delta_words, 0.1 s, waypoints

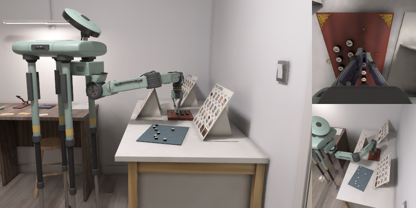R 157 412 1919, 1 100 0, -100 1 2, 7. Base. Camera 462, 0 19 98, 100 -1 0

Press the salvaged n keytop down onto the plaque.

R up 3 near 1 tipleft 1 open 2 B500500500
